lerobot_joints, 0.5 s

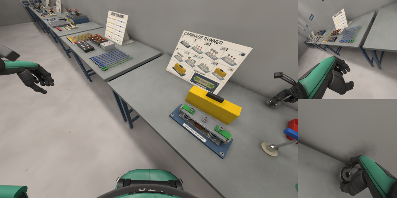R joints 51 53 -13 38 29 -56 30, 524 -728 828, 0 1 -100, 53 -85 -1, 47, tips 15 16 124, 24 78 125, 6 78 125, -10 40 62, -21 39 56. L joints 103 103 -86 124 76 -67 33, 427 422 1017, 0 -1 -100, -99 -16 0, 30, tips 15 -24 124, 21 -69 125, 4 -70 126, -12 -69 122, -27 -72 110. Torso joints 240. Base. Camera 139 1 1288, 65 2 -76, 2 -100 0
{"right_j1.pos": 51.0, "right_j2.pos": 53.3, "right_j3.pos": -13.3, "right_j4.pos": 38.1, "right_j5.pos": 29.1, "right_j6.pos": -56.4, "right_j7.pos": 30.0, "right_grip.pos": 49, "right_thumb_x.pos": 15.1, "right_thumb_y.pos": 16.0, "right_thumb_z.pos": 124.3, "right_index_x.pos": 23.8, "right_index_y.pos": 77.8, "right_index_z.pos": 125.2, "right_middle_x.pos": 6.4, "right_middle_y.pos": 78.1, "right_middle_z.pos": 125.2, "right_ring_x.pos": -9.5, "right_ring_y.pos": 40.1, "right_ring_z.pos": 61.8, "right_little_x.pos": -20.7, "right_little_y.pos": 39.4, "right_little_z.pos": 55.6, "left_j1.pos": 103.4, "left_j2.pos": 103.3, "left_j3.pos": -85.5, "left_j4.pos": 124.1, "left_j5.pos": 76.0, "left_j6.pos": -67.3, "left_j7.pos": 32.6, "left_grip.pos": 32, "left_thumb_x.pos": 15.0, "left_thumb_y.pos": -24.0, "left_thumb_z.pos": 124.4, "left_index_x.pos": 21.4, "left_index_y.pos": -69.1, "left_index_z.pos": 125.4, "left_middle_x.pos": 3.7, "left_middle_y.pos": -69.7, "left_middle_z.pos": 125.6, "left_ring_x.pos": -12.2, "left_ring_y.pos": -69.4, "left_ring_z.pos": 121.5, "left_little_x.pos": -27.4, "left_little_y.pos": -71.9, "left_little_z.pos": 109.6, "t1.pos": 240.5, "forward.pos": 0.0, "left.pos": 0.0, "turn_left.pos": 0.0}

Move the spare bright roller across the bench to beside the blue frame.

{"right_j1.pos": 23.5, "right_j2.pos": 64.6, "right_j3.pos": -1.8, "right_j4.pos": 75.0, "right_j5.pos": 39.6, "right_j6.pos": -67.8, "right_j7.pos": 39.3, "right_grip.pos": 33, "right_thumb_x.pos": 16.4, "right_thumb_y.pos": 38.6, "right_thumb_z.pos": 119.4, "right_index_x.pos": 22.6, "right_index_y.pos": 66.1, "right_index_z.pos": 123.3, "right_middle_x.pos": 6.3, "right_middle_y.pos": 66.1, "right_middle_z.pos": 122.2, "right_ring_x.pos": -9.5, "right_ring_y.pos": 40.5, "right_ring_z.pos": 57.6, "right_little_x.pos": -21.0, "right_little_y.pos": 40.0, "right_little_z.pos": 52.6, "left_j1.pos": 103.4, "left_j2.pos": 103.4, "left_j3.pos": -85.6, "left_j4.pos": 124.1, "left_j5.pos": 76.0, "left_j6.pos": -67.1, "left_j7.pos": 32.5, "left_grip.pos": 32, "left_thumb_x.pos": 14.7, "left_thumb_y.pos": -23.7, "left_thumb_z.pos": 124.4, "left_index_x.pos": 21.4, "left_index_y.pos": -69.0, "left_index_z.pos": 125.4, "left_middle_x.pos": 3.7, "left_middle_y.pos": -69.7, "left_middle_z.pos": 125.5, "left_ring_x.pos": -12.2, "left_ring_y.pos": -69.4, "left_ring_z.pos": 121.5, "left_little_x.pos": -27.4, "left_little_y.pos": -71.5, "left_little_z.pos": 109.5, "t1.pos": 240.7, "forward.pos": 0.0, "left.pos": 0.0, "turn_left.pos": 0.0}
